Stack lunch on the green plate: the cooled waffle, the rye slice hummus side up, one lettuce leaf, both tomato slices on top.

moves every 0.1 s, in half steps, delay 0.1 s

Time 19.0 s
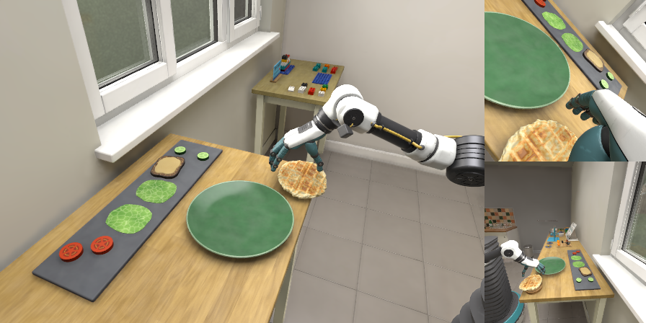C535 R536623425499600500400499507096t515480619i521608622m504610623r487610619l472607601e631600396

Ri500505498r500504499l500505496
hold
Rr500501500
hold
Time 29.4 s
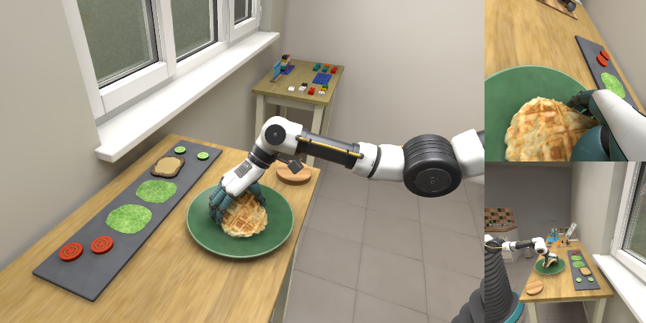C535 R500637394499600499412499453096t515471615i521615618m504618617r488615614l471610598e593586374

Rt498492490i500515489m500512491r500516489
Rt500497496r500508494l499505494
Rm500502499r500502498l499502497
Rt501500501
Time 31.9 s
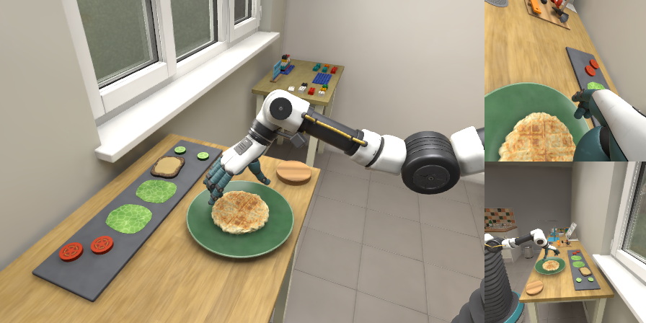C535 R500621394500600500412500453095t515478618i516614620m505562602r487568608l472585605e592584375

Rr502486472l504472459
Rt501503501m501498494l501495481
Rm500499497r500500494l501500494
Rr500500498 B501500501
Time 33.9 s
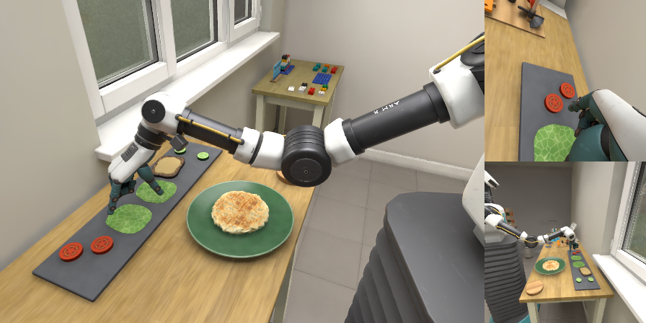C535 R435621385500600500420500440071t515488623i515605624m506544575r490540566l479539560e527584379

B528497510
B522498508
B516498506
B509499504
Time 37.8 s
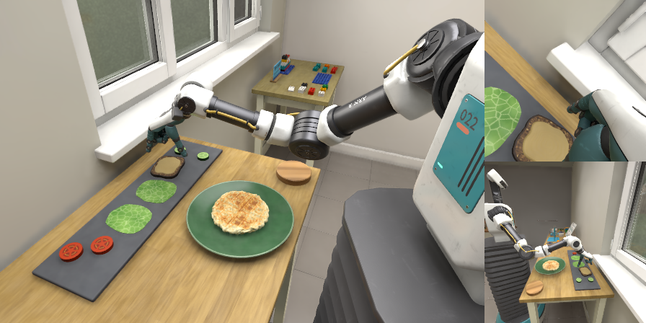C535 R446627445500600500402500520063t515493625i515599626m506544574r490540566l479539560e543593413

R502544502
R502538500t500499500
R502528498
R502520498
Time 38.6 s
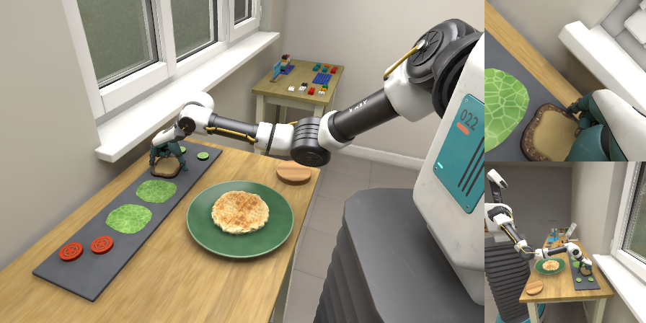C535 R446638446499600501402499521065t515492624i515601625m506544574r490540566l479539560e543595410

R502496498t500510500i500491500
R502494498t500504501i500497501
R502494498t500507501i500495501m500500497r500500497l501500498
Rt500506501i500496501
Rm500500497r500500497l501500497
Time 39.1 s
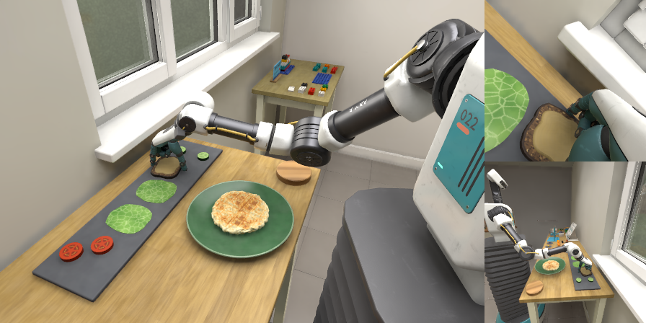C535 R446638446499600500402499521057t515497625i515596626m506544572r490540564l479539558e544595410

Rm500500497r500500497l500500497
Rm500500497r500500497
R508496497500494502500m500500497l500501498
R522496494500482502500m500500497r500501498
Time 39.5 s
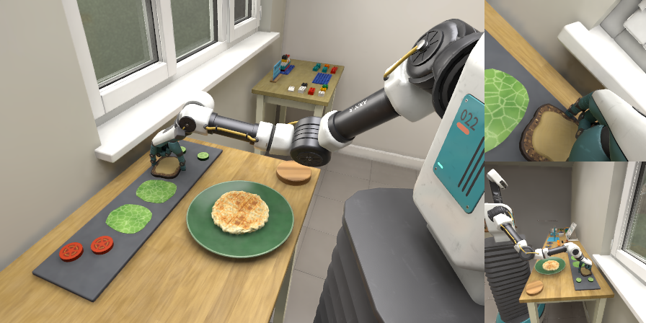C535 R446638445499600500402499519054t515500625i515593627m506544568r490540561l479539555e544595411

R532496493500470500500l500501499
R536496493500460500500l500501499
R535496491500454500500r500501499
R533496489500452500500
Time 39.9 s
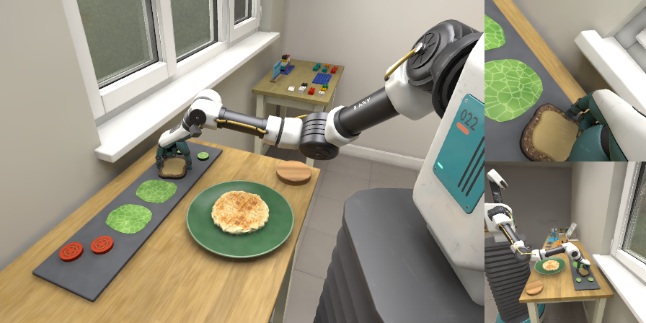C535 R452638444499600500400499493051t515502626i515593627m506544566r490541560l478541554e551593417

R531496487498452500500
R531496487498452500500
R531496487498452500500
R531496487500452500500
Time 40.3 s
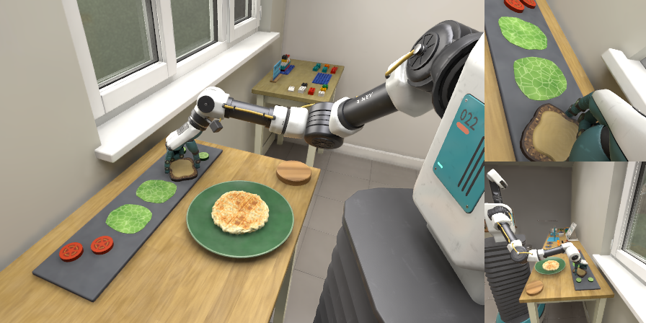C535 R458638442499600499408499460051t515502626i515593627m506544566r490542559l478541554e554590423

R531496487500450500500
R531496487500450500500
R531496487500452500500
R531496487500452500500
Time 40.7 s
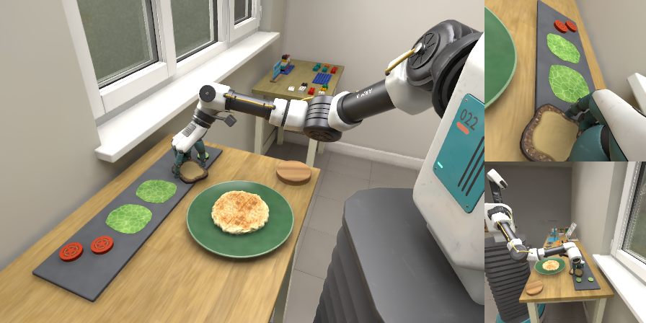C535 R465638440499600499428499431051t515502626i515593627m506544566r490542559l478541554e553587425

R531496485498452500500
R531496485498452498500
R531496485500458498500
R529496488500468500500
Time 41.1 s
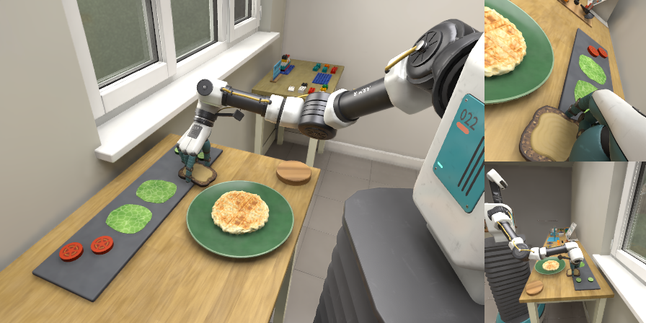C535 R471638437500600499455499411051t515502626i515593627m506544566r490542559l478541554e549585425

R525496490500480500500
R514496495500490500500
hold
hold
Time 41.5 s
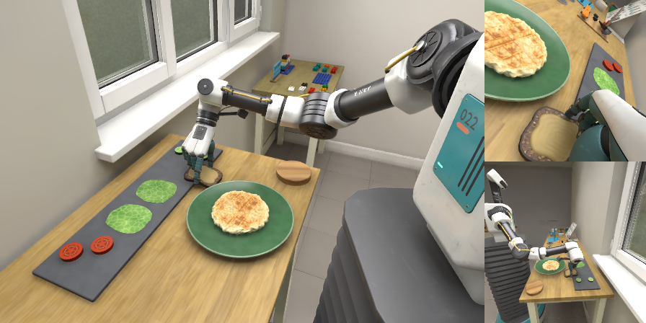C535 R474638437499600499464498407051t515502626i515593627m506544566r490542559l478541554e550585425

hold
Rt500499500m500500501
Rt500495500i500504500m500500504r500500502l501499502
Rt500492499i500508499m500500506r500498504l500498503
Rt500492498i500508498m500500506r500497504l500499502
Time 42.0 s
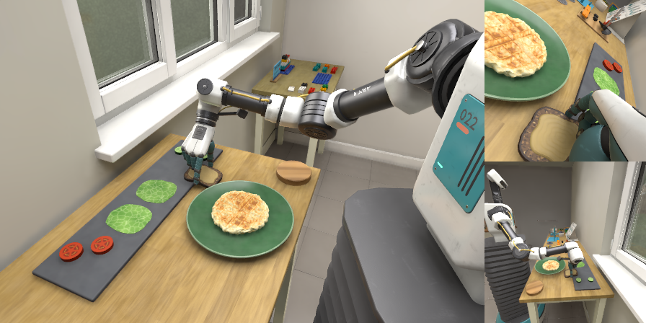C535 R474638437500600498463498407058t515497626i515597626m506544570r490541561l479540555e550585425

Rm500500505r500498504l500500502
Rt500497499r500500502l500500502
R502498496
R502504496r500501501l500500502
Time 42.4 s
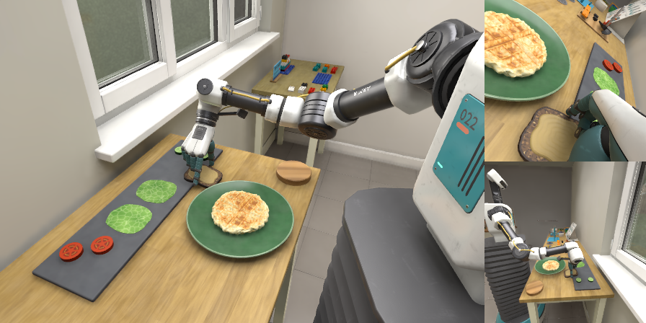C535 R473638436500600498463498407063t515492624i515597626m506543574r490540565l478539558e550585425

R504510498r500501501
R502512498
R502508498l501500501
hold
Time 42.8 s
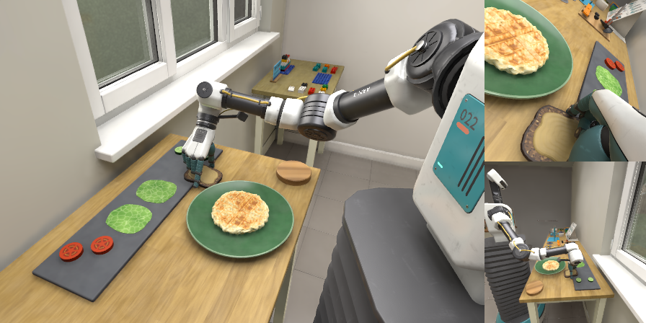C535 R474640436500600498463498407063t515492624i515597626m506543575r490540566l478539559e549586424

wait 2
Rt500512500i500493499
Rt500514497
Rt500513495
Rt500510489i500492489
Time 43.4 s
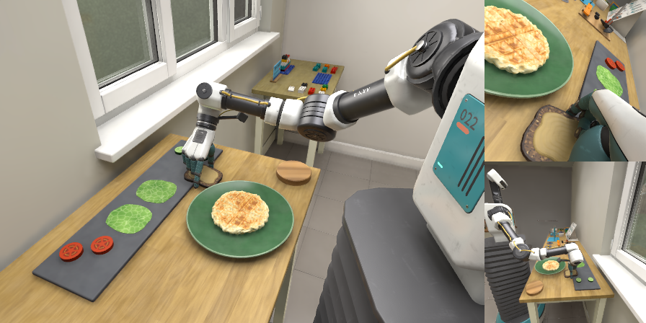C535 R474640436500600498463498407049t515504623i515591626m506543575r490540566l479539560e549586424

Rt500504494i500490485
Rt500505492i500496492
Rt500503494i500497493
Rt500506495i500498500m500500499
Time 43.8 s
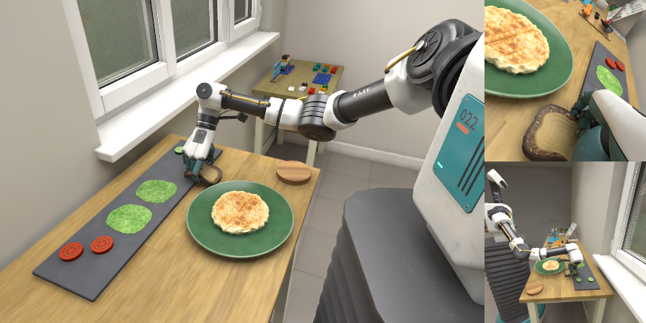C535 R474640436500600498463498407037t515511614i515583614m506543575r490540566l479539560e549586424

Rt500507498i501493499m500500497r500500497l500500498
Rt500507498i500494499
Rm500500497l501500497
Ri500497499m500500497r500500497l501500497
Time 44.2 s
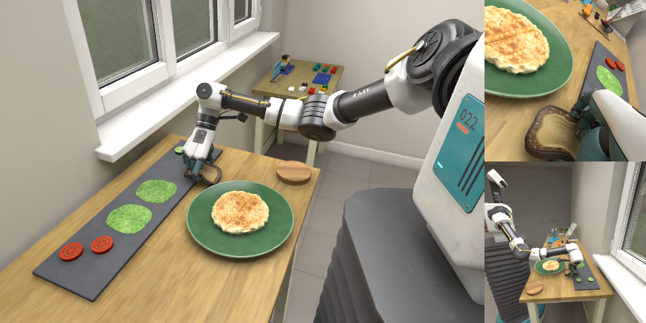C535 R474640436500600498463498407027t515518610i516576612m506544572r490540563l479539558e549586424

Rm500500497
Ri500500499m500500497r500500497l500500498
Rt500499499i500502499m500500497r499500497l500500498
Rt501498499m500500497r499501498
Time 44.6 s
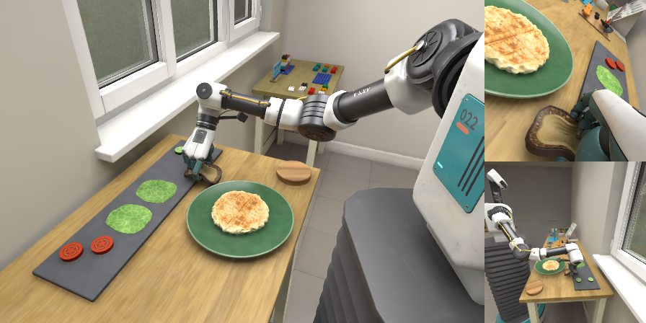C535 R474640436500600498463498407025t515520609i516575611m506544568r491540560l479539555e549586424

Rt501499498i500501497m500500499l500501499
Rm500500501r500501501l500501501
Rm500500503r500500502l500500502
Rm500500503r500500503
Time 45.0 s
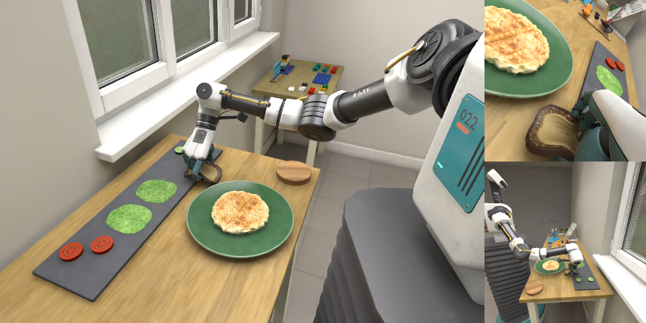C535 R474640436500600498463498407027t516518607i516577608m506544567r490541559l479540554e549586424

R502494498t500502500i500499499m500500503r500500503l500499502
R502482498l500500502
R502464498t500501500m500500502r500500502
R504444496500496500500m500500502
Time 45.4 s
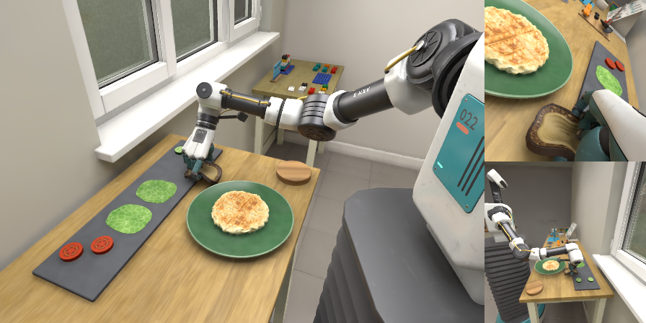C535 R473639436500600499463498407026t516519607i516576608m506544570r490541563l478540557e550585425

R507430489500492500500l501500501
R518422470500488500500r500500501
R532424451500484500500
R545442432500482500500
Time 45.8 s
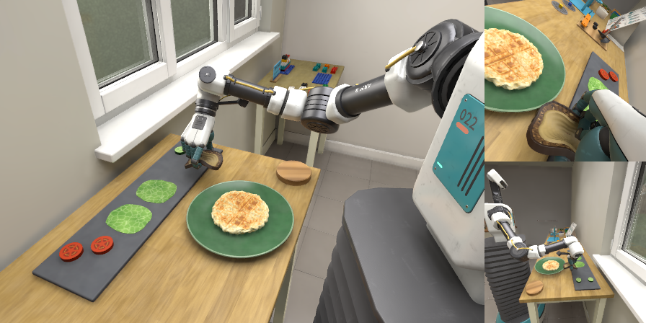C535 R476625433500600499469499405026t516519607i516576608m506543572r490541564l479540558e556581431

R552464419500484500500m500500501
R557482411498484500500
R557492407498482498500
R557502409498482498500
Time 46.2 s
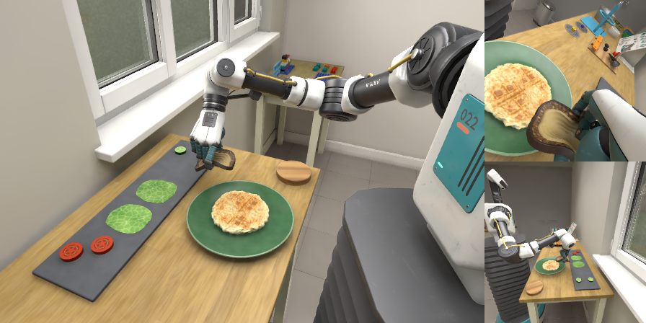C535 R487619417500600499481499402026t516519607i516576608m506543573r490541564l479540558e567578436

R553510413498484500500
R546524424498484500500
R537536439498486500500
R523546460500490500500
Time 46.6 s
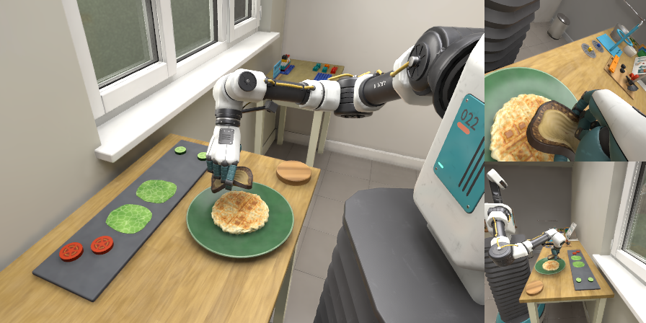C535 R497622400500600499493499400026t516519607i516576607m506543573r490541564l479540558e574582434

R512548477500494500500
R505542490
R502530496
R500516498
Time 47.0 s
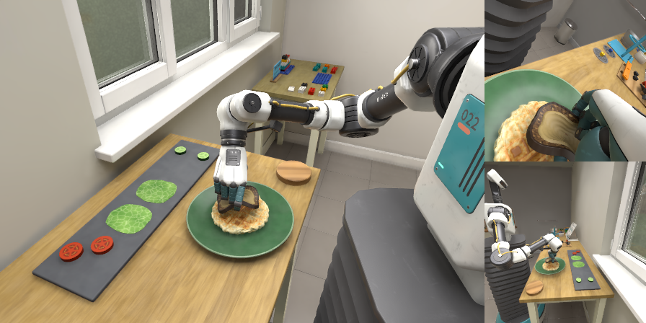C535 R499632396500600498497498400026t516519607i516576607m506543573r490541564l479540558e575589428

R500504498
hold
hold
hold
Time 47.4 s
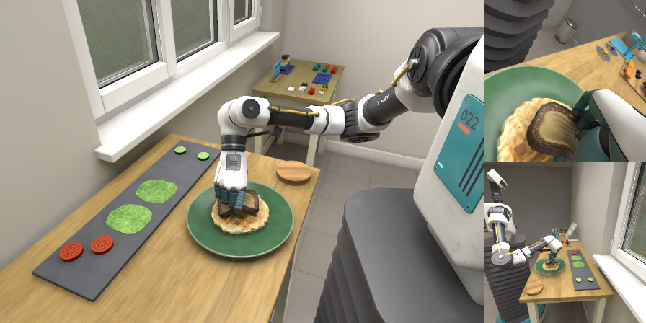C535 R500634396500600498497498400026t516519607i516576607m506543573r490541564l479540558e575590428

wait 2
R498498500
hold
R498498498
hold
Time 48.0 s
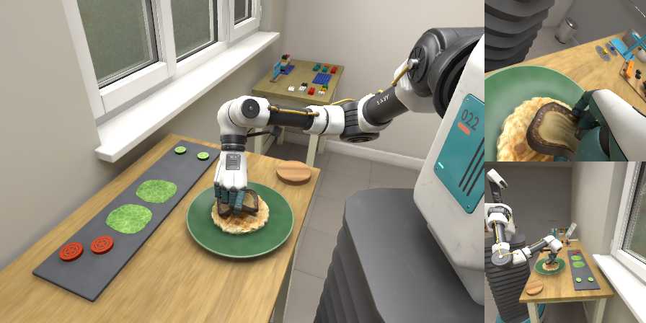C535 R499634396500600498497498400026t516519607i516576607m506543573r490541564l479540558e575590427

hold
hold
Rt501499503i500501503r500500501l500499501
Rt501491513i498511514m500500501
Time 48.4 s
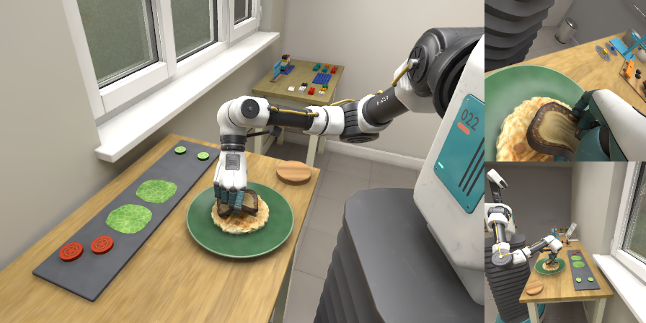C535 R499634396500600498497498400026t516519607i516577608m506543573r490541564l479540558e575590427

Rt499480517i498524517
Rt497473513i500524512m500500501r500500501l500500501
Rt500479505i501514503
Rt500489500i501505499
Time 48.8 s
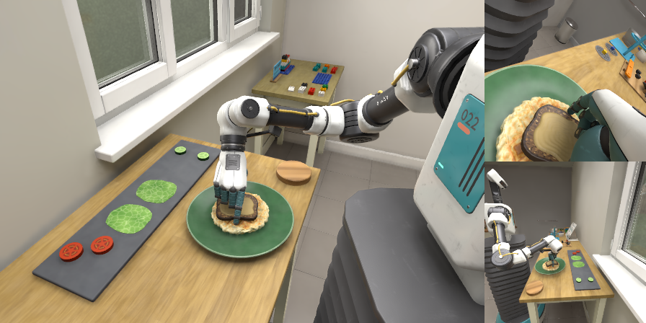C535 R499634396500600498497498400065t515493624i515603625m506543574r490541566l479539560e575590427

Rt500495499
hold
hold
hold
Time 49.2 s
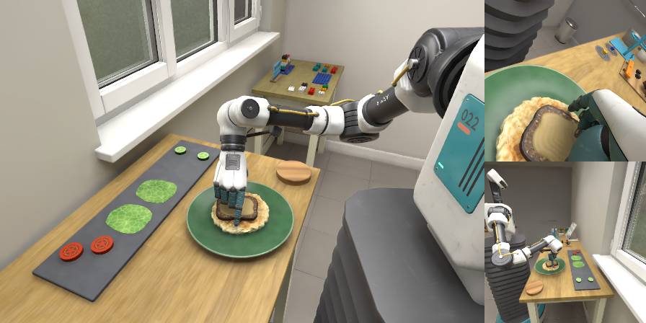C535 R499634396500600498497498400070t515489623i515604624m506543574r490541566l479539560e575590427

hold
hold
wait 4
R500480498t500511501i500484499
R496462498i500483497
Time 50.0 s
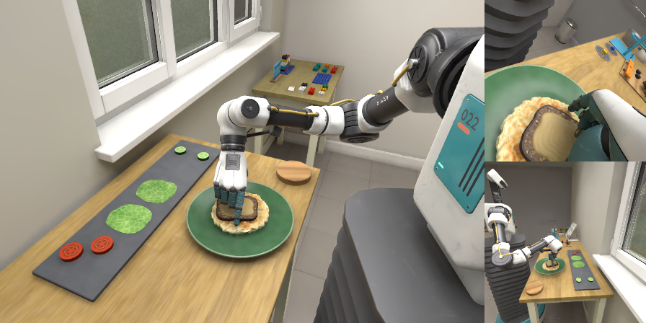C535 R499633396500600498497498400070t515489623i515604624m506543574r490541566l479539560e575590428

R482446505500508500500t500513501i500484494
R463442511500518498500t500510496i501488484
R436452521502528498500t500511490i500495493
R410468530502534500500t500513483i500497493
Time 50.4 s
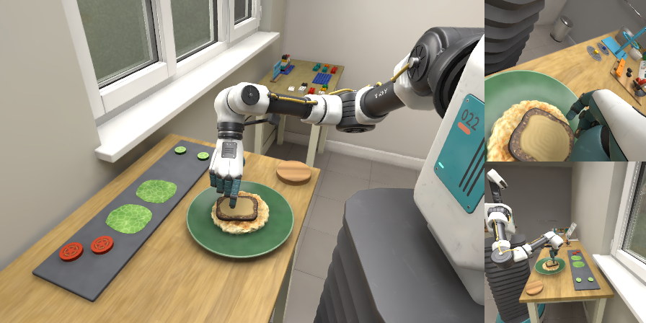C535 R494623398500600499489499401042t516505623i515581614m506543574r490541566l479539560e570586431

R397482535500536500500t501511491i500499500
R391492537502538500500t500510502i502487493m500500498r500500498l500500498
R393498537502538500500t500499500i501498496m500500501r500499500l501500500
R395498537502538500500t499499498i500500501m500500501
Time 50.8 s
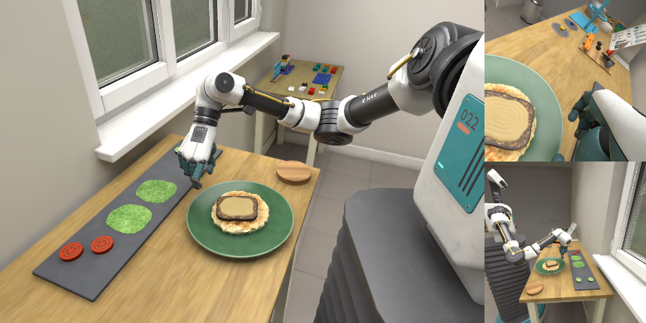C535 R473620406501600499463499407025t516518615i516574609m506543573r490541565l478539559e552592420

R403498536502534500500t499497492i499506500m500500501r500500501l500500501
R412500531504532502500
R424502526504528502500t500499497
R438504523504524502500
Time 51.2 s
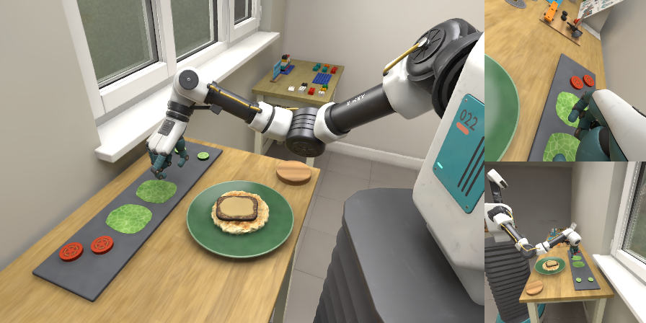C535 R453621413501600499442500418030t515516608i516578608m506543574r490540566l478539560e536589411

R453508518502516502500
R469514511502508502500
R484510505
hold
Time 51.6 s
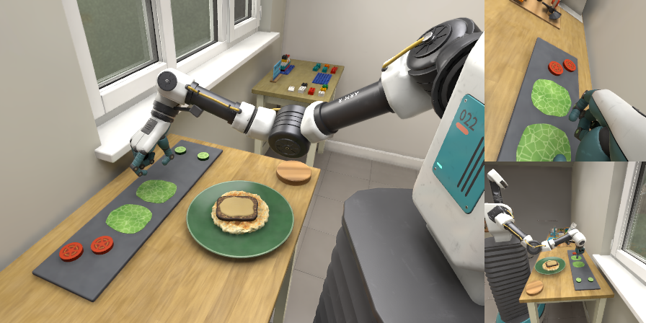C535 R444623417501600499434500425031t515515608i516578608m506543574r490540566l478539560e529587407

hold
hold
hold
hold
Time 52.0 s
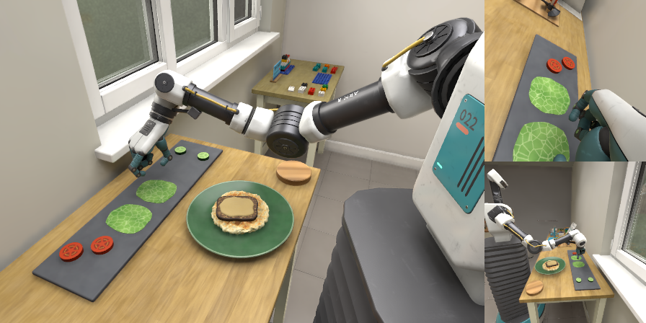C535 R443623417500600500434500425031t515515608i516578608m506543574r490540566l478539560e529587407

R504496498
hold
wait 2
R500514502
R498532504
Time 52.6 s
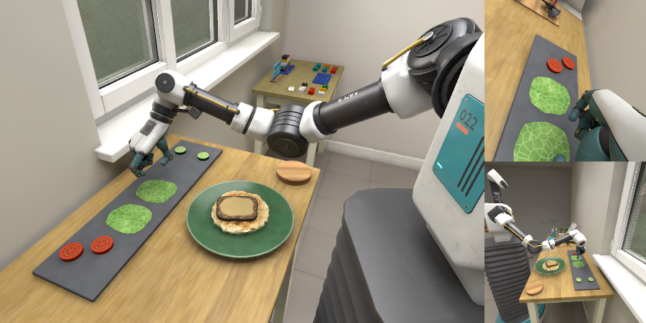C535 R443624417500600500434500425031t515515608i516578607m506543574r490540566l478539560e529587407

R498548504
R498556504
R500556502
R502548500
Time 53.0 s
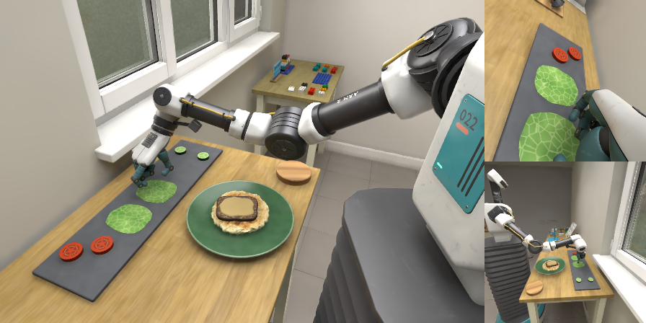C535 R443636419501600500434500425031t515515608i516578607m506543574r490540566l478539560e528587405

R502536498
R502526498
R502510498
R504500498
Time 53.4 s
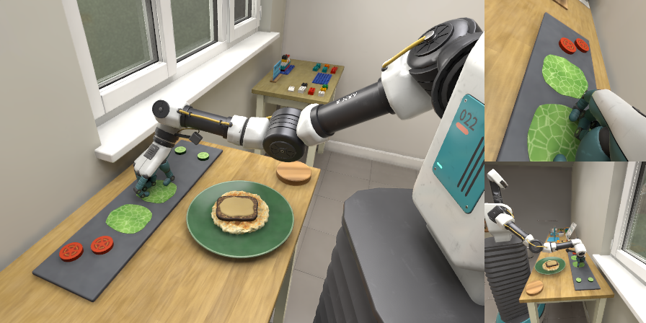C535 R443642419500600500434500425031t516515607i516578607m506543574r490540566l478539560e527587404

R504500498
hold
Rt501500500
Rt502511499i502488500
hold
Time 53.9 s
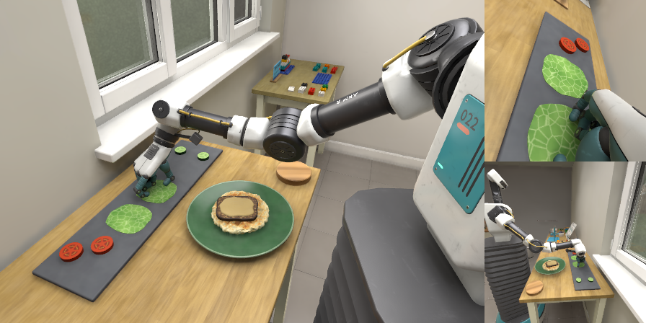C535 R443642419500600500434500425029t516516607i516577608m506543574r490540566l478539560e527587404

Ri501488500
R504500498t501507500i501489501
Rt500505500i500496500
Rt500504500i500495500
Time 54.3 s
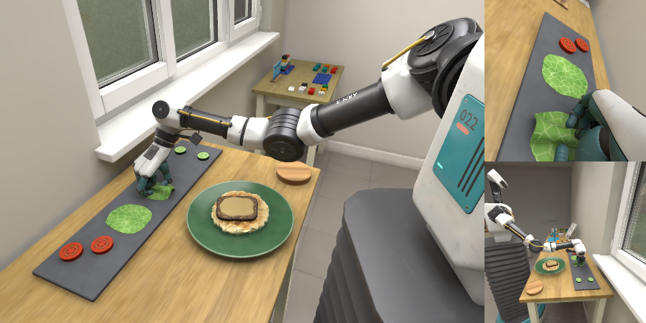C535 R442642418500600500434500425010t518528607i518562608m506543574r490540566l478539560e527587404

Rt500506500i500497500
Rt500497499i501496499
Rt500500498i501494498m500500497r500500498l501501498
Rt500502498i501492498r500500497
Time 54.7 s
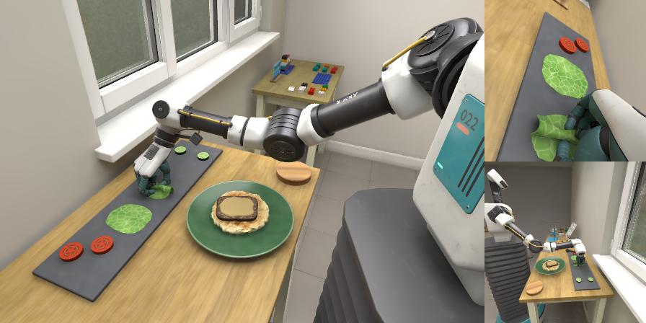C535 R443642418500600500434500425007t517529606i519559607m506543573r490540566l478539559e527587404

Rm500500497l501501497
Rt501504499i501495499m500500497r500500497
Rt501504499i501496499m500500497r500500497l500500498
R502498498t500502500i500497500m500500497l500500498
